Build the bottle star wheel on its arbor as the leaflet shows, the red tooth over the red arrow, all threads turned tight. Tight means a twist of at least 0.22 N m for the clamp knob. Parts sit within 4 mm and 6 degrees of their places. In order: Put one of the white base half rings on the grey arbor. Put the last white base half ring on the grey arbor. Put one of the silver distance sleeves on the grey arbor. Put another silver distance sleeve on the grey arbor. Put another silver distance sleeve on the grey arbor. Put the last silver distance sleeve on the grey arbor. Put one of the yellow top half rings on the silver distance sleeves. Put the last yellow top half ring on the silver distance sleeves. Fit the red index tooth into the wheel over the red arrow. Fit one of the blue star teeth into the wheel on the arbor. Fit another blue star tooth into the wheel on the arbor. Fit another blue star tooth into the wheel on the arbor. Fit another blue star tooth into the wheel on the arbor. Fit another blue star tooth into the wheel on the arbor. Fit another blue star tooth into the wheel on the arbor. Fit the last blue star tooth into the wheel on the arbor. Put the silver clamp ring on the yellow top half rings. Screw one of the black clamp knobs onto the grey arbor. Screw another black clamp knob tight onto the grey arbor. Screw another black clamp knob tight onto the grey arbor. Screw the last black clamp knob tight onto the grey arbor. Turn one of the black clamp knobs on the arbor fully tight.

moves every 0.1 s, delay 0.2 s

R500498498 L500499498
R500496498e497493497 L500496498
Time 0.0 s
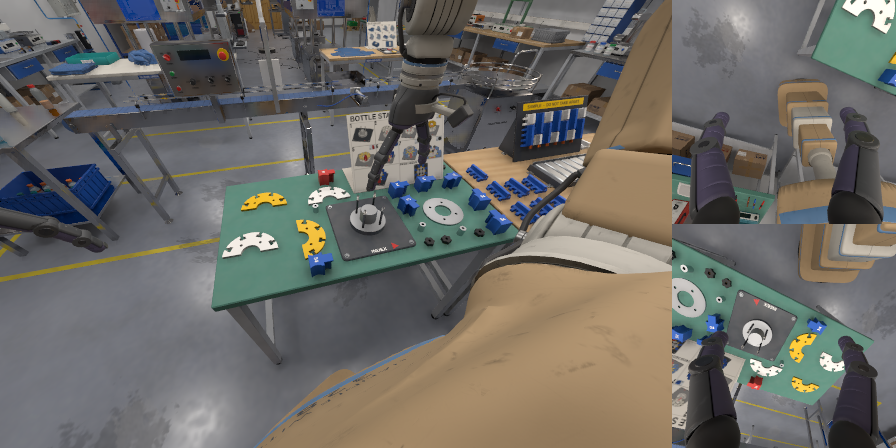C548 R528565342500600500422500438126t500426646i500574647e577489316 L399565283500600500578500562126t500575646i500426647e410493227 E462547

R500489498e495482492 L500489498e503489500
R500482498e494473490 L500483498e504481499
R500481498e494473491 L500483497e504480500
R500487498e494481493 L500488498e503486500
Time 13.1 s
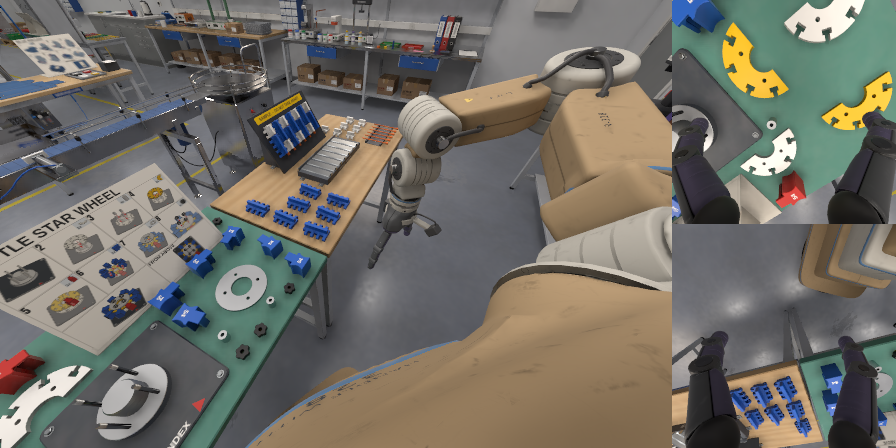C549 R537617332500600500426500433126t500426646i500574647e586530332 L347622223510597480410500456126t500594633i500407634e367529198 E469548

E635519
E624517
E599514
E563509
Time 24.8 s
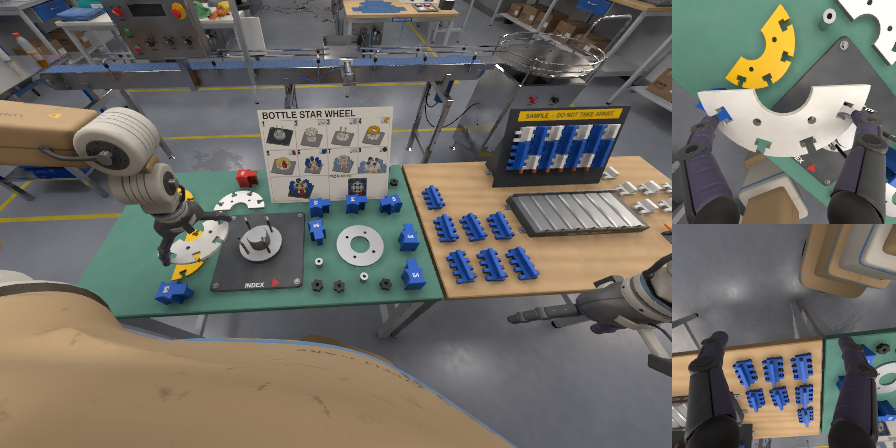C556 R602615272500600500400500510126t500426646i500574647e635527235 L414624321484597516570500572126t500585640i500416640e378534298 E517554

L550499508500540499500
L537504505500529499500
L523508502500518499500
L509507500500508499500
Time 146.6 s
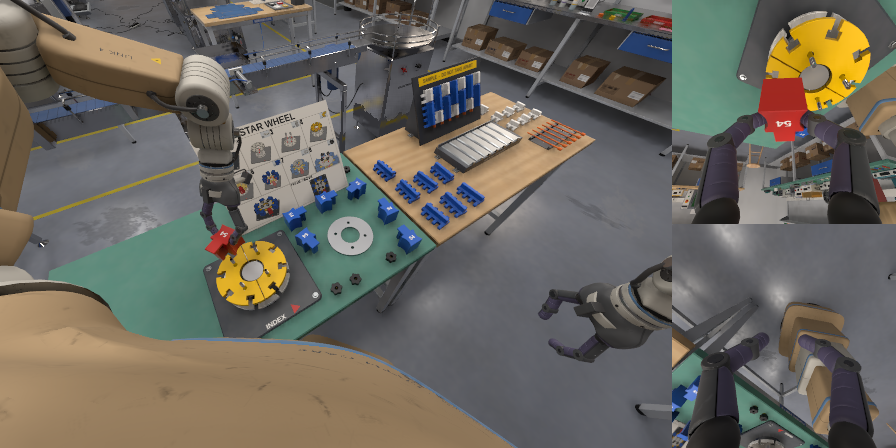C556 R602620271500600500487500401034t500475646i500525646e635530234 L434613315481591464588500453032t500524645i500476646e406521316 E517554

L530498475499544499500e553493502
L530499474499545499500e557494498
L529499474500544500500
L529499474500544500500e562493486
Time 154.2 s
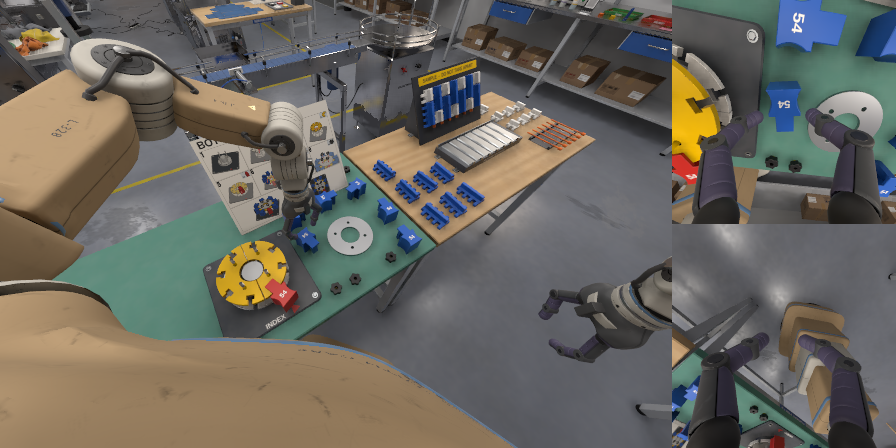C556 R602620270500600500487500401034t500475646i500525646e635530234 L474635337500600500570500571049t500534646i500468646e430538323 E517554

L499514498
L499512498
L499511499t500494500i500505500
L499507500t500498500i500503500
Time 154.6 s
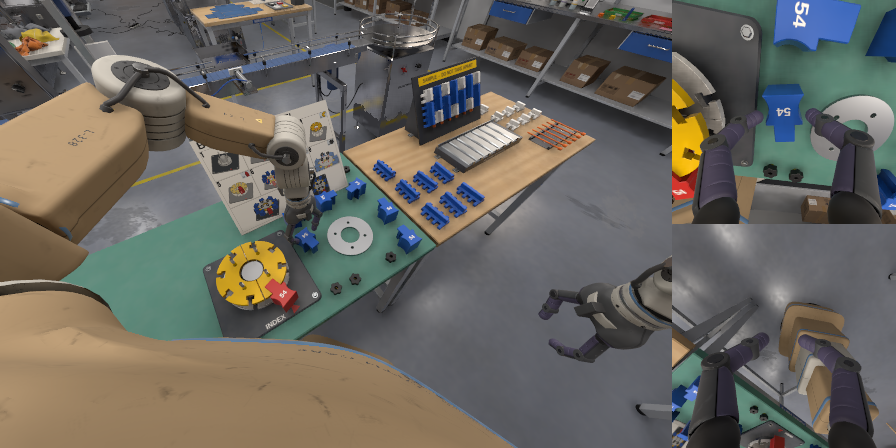C556 R602620270500600500487500401034t500475646i500525646e635530234 L474642337500600500570501571049t500534646i500468646e432542323 E517554

L499503499t500490498i500515497
Lt500495500i500504500
Li500503501
Lt500495499i500507499
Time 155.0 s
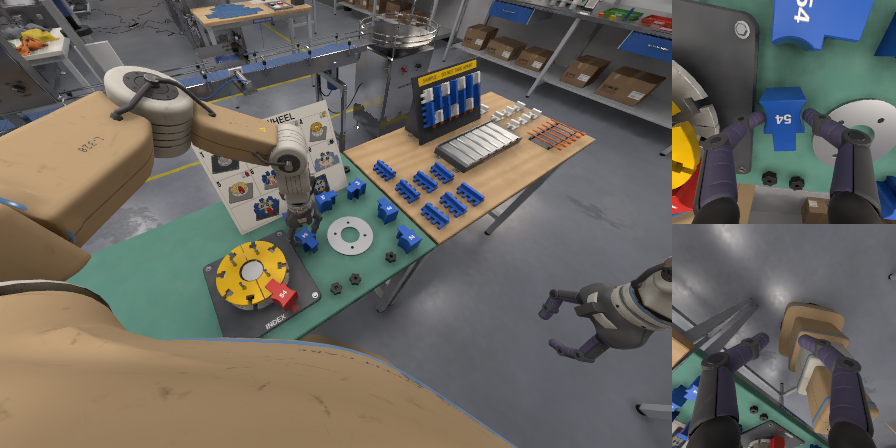C556 R602620270500600500487500401034t500475646i500525646e635530234 L474646337500600500570500571040t500529646i500473646e432545323 E517554

Lt500486495i500523492
Lt500477491i500535484
Lt500476490i500535483
Lt500477492i500533486
Lt500484495i500524491
Lt500489497i500516495
hold
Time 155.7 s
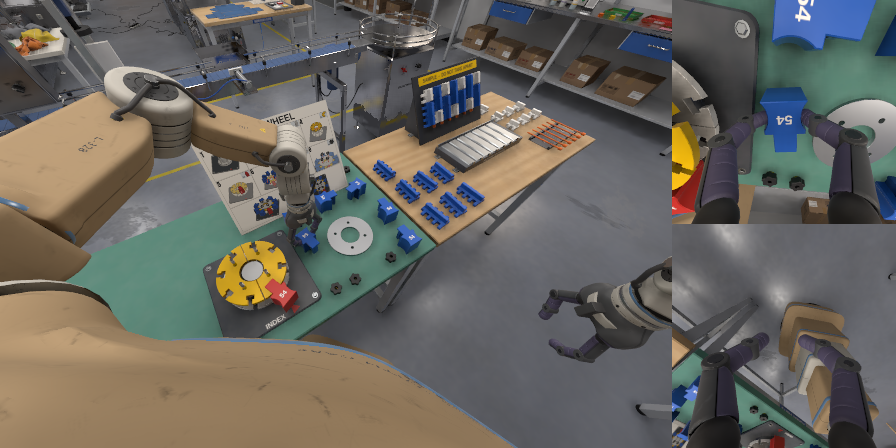C556 R602620270500600500487500401034t500475646i500525646e635530234 L474646337500600500570500571032t500525645i500477646e432545323 E517554

L499494499i500517495
L499486499
L498479499
L497476499
L493474497500499500500t500486496i500521493
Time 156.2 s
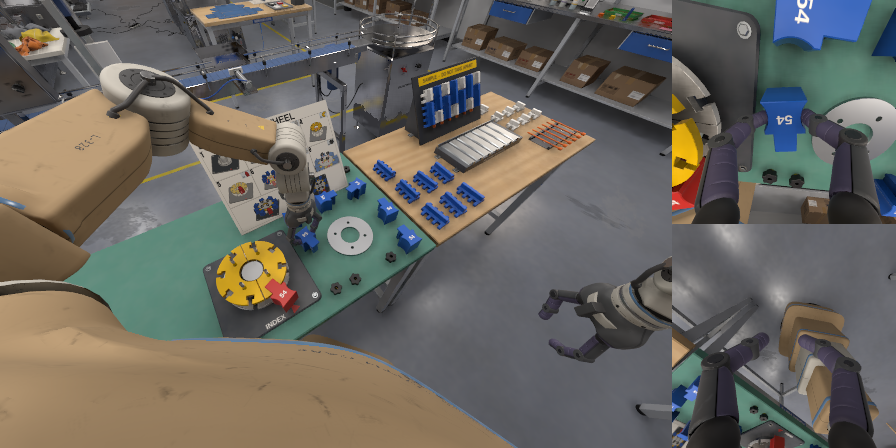C556 R602620270500600500487500401034t500475646i500525646e635530234 L474644337500600500570500571033t500526645i500476646e432543323 E517554

L484472495500498500500t500483495i500525491
L474467493500498500500t500481493i500528488
L465462490500497500500t500478492i500531486
L459460488499496500500t500476491i500534484e459474489
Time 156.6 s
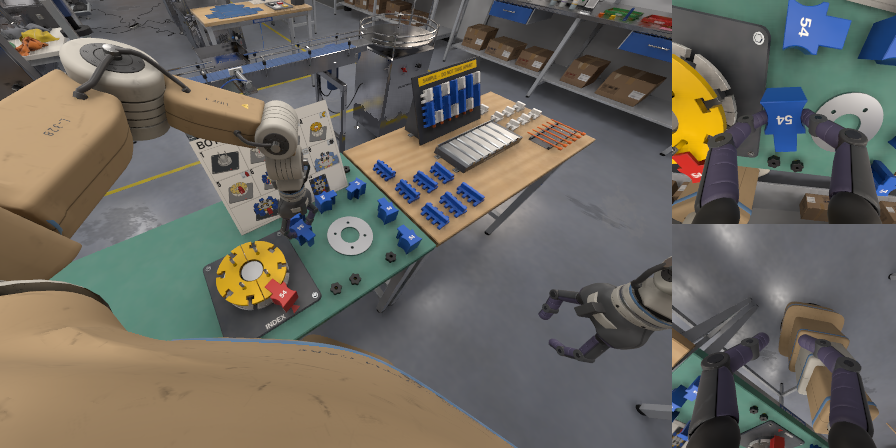C556 R602620270500600500487500401034t500475646i500525646e635530234 L471633336500600501569500572032t500526645i500476646e426536323 E517554

L454464487499496501500t500475490i500536483e458470484
L448472485499495501500e454476479
L445485484499494500500e450490475
L443494484499494500500e450503472
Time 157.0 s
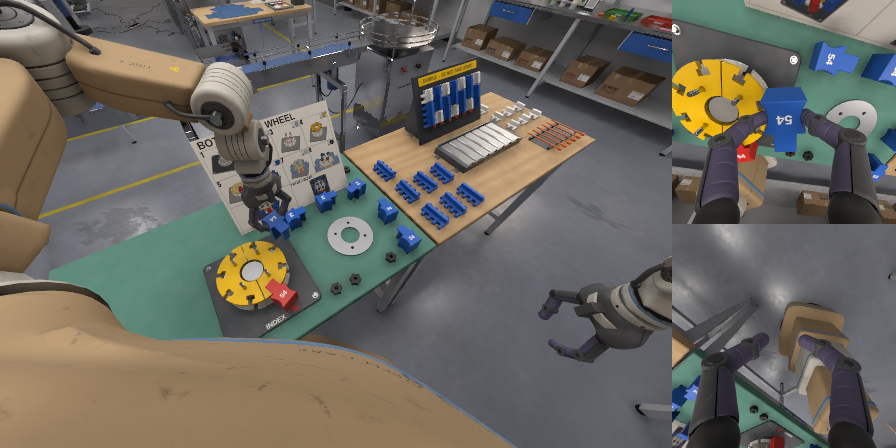C556 R602620270500600500487500401034t500475646i500525646e635530234 L455617331500600501565499576032t500525645i500476646e408525317 E517554

L441499483499495501500
L449507485499496501500
L465516489499496501500
L480522493
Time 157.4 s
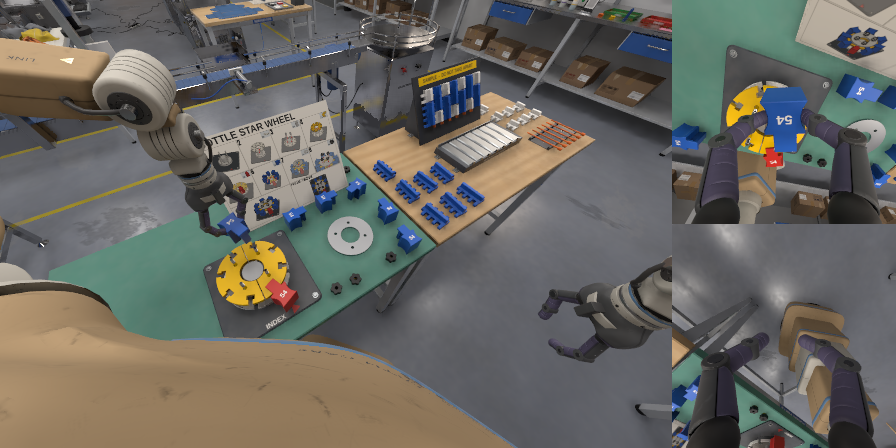C556 R602620271500600500487500401034t500475646i500525646e635530234 L428614323501600501558499581032t500525645i500477646e381527301 E517554

L492522497
L498516498
L500506499501500500500
hold
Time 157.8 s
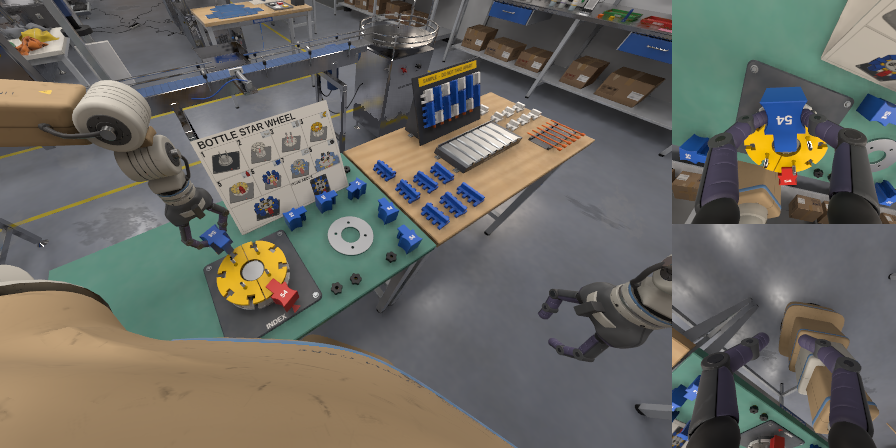C556 R603620271500600500487500401034t500475646i500525646e635530235 L421622321500600499556501583032t500525645i500477646e378531299 E517554

L500498498
hold
L501500499
L501502500
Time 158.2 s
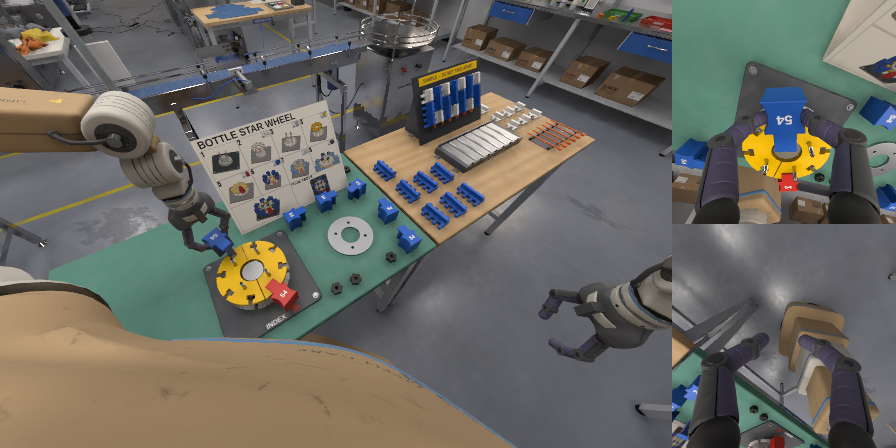C556 R602620271500600500487500401034t500475646i500525646e635530235 L421624321500600500556500583032t500525645i500477646e378532299 E517554

L501504499499500499500
L500504499
L499507499500500500500
L500513499
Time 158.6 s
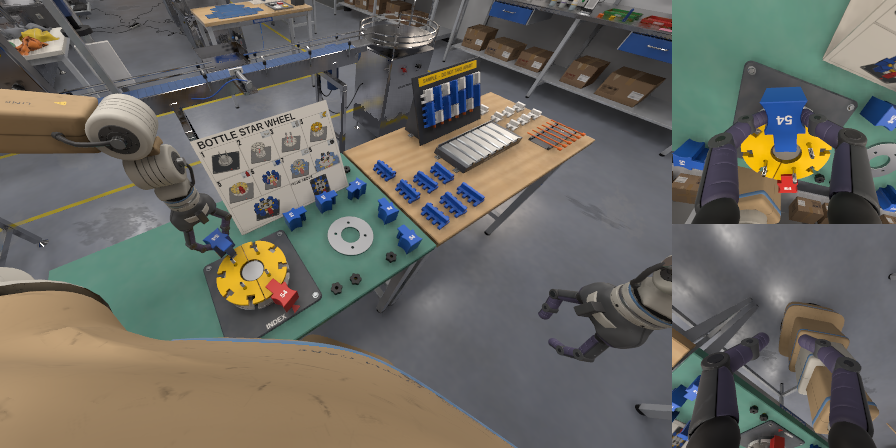C556 R602620271500600500487500401034t500475646i500525646e635530235 L421626321500600500556500583032t500525645i500477646e379533299 E517554

L500518499
L500520498e502514504
L500517498
L500511499
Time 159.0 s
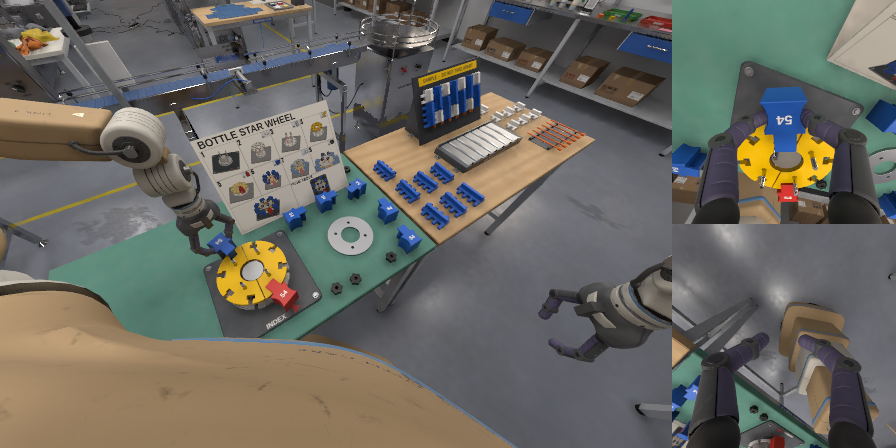C556 R602620271500600500487500401034t500475646i500525646e635530235 L421632321500600499556500583032t500525645i500477646e380535301 E517554

L500505499
L500501499
hold
hold
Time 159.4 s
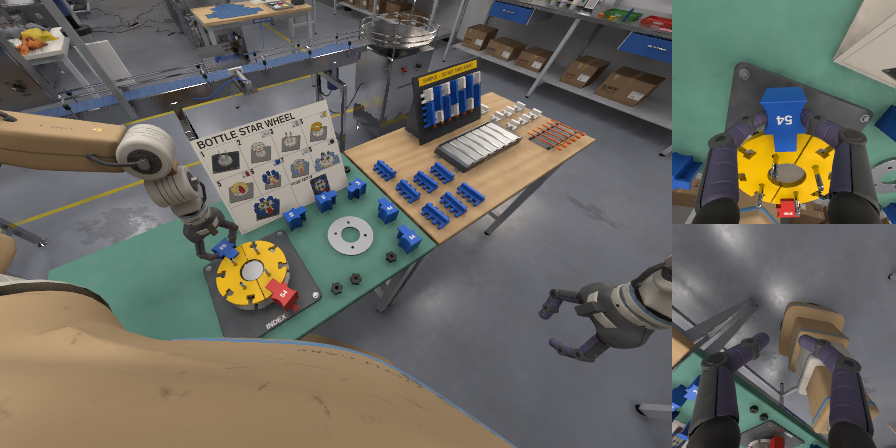C556 R602620271500600500487500401034t500475646i500525646e635530234 L421638321500600499556500583032t500525645i500477646e380539301 E517554

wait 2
L501498499
hold
L501498498
hold
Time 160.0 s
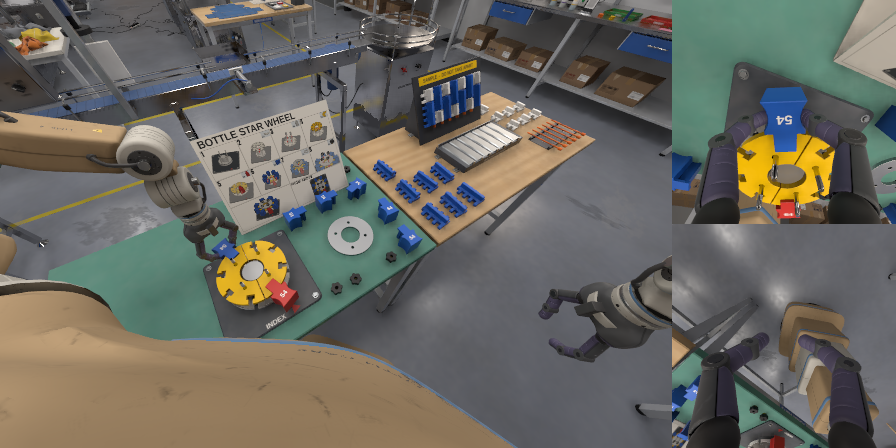C556 R602620271500600500487500401034t500475646i500525646e635530234 L421638321500600499556500583032t500525645i500477646e380539301 E517554

L500498499
Lt500481493i500528488
Lt500494498i500510497
L500499499t500501500i500499500
Lt500503500i500497500
Lt500504500i500495500
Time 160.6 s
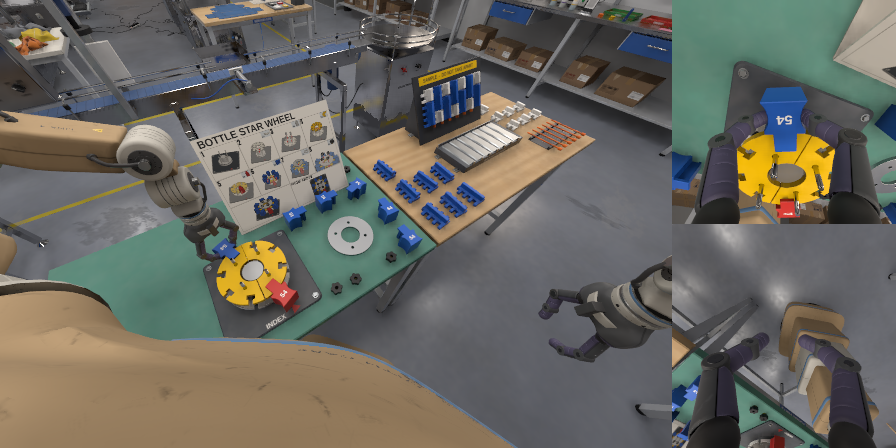C556 R602620271500600500487500401034t500475646i500525646e635530234 L421638321500600499556500583032t500525645i500476646e380539302 E517554

Lt500506500i500493500
hold
Lt500502500i500497500
R502499499t500493500i500507500 L500497499
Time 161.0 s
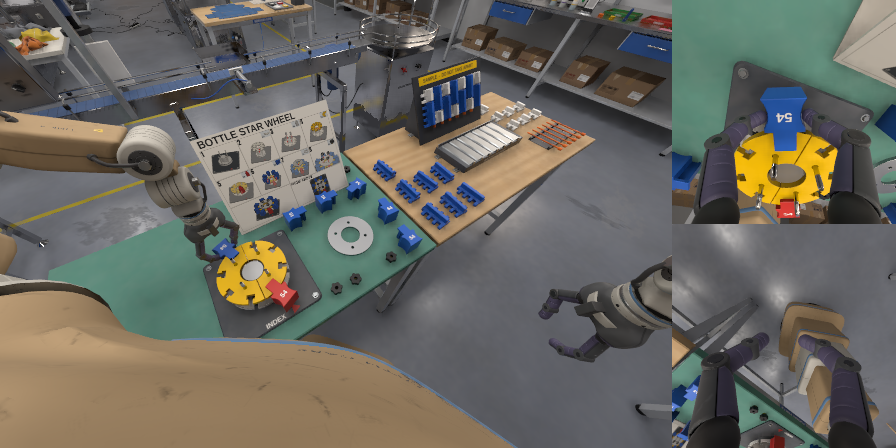C556 R602620271500600500487500401034t500475646i500525646e635530234 L421638321500600499556500583042t500530646i500471646e381539302 E517554

R513499501500503500500t500492500i500508500 L500489499
R527499504500507500500 L500481499
R543499507500512500500 L502476498500501500500
R555499509500515500500 L506475498500503500500
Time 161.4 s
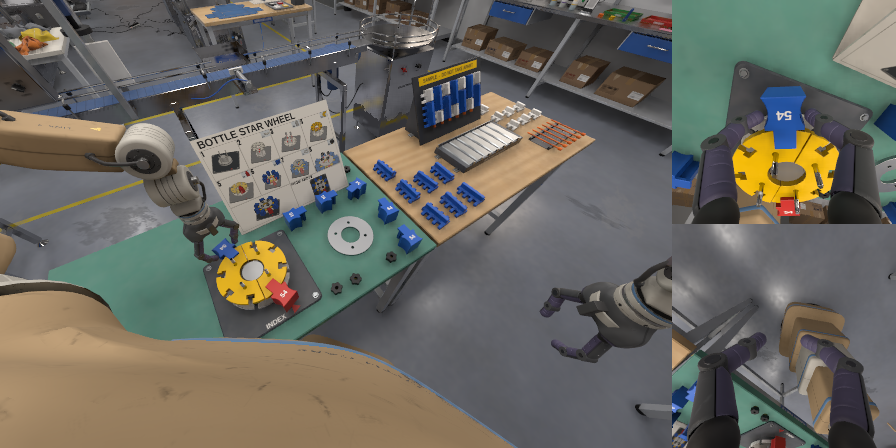C556 R605620271500600500485500401043t500469646i500529646e636530233 L421636321500600500556500583047t500532646i500468646e380538301 E517554

R560499510500515500500 L518476496500510500500
R562499510500516499500e500500501 L528476494500517501500
R560499510501516499500e498497507 L530480494500519501500
R557499510501515499500 L526485494500516500500
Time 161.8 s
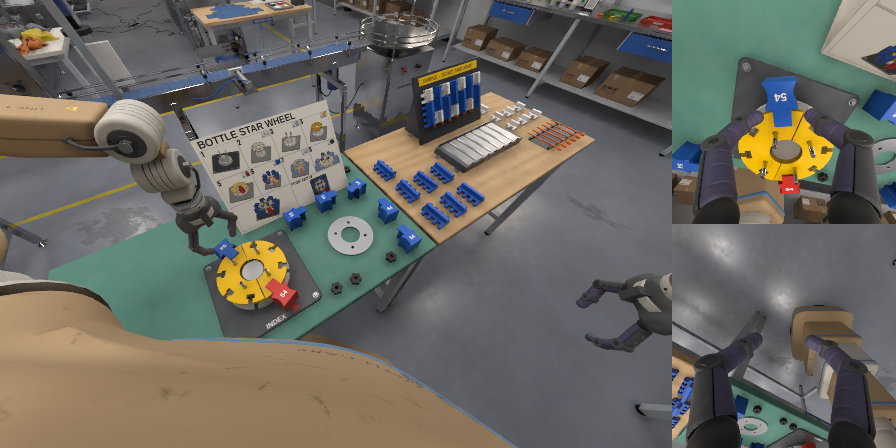C556 R626620276499600500466499406049t500467646i500533646e638532228 L425626321501600500562499579047t500532646i500468646e380534301 E517554

R546498507500512498500 L514491495500509500500
R531497505500508498500
R515497503
R504498501
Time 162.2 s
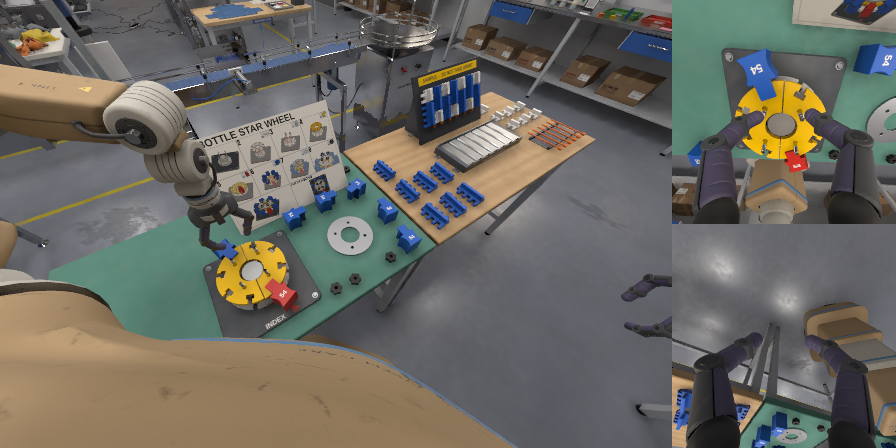C556 R649620280499600499446499416049t500467646i500533646e636531232 L435620319500600501577500564047t500532646i500468646e387530307 E517554

R499498500501500499500
hold
hold
hold
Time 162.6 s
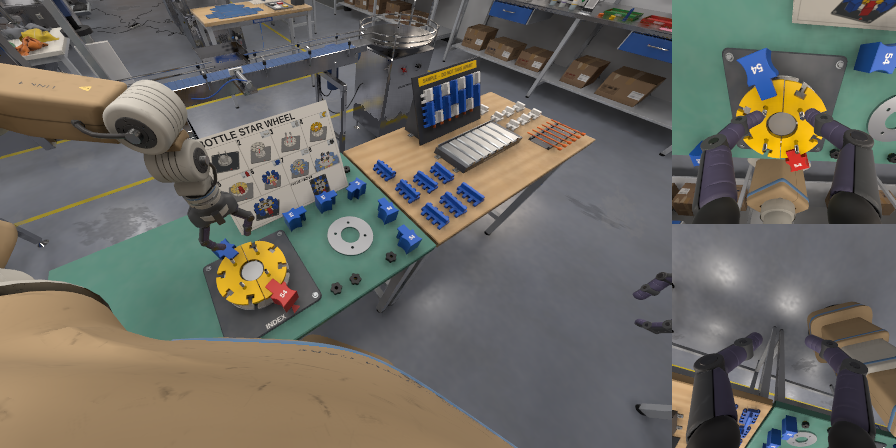C556 R654620281500600500444500417049t500467646i500533646e635532234 L435620319500600500577500563047t500532646i500468646e388530307 E517554

B500500503
B499501510
B498501518
L499499499 B498502525
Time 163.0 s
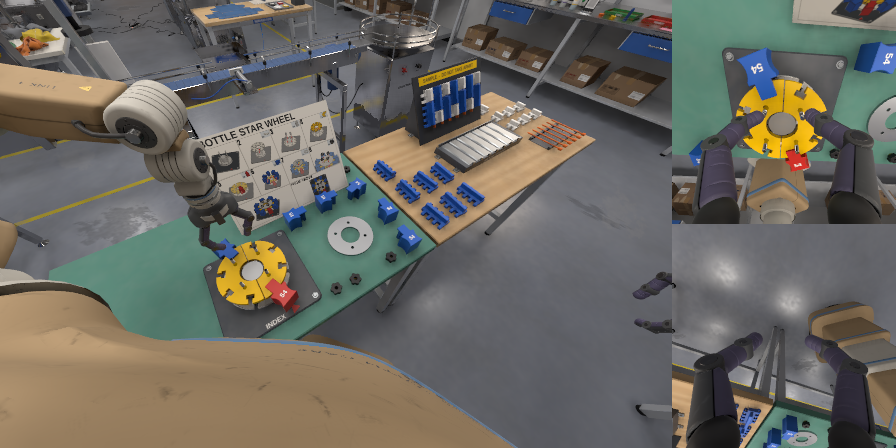C556 R654620281500600500444500417049t500467646i500533646e635532234 L435620319500600500577500563047t500532646i500468646e388530307 E517554

B497503533
B496503540
B496503547
B495503553
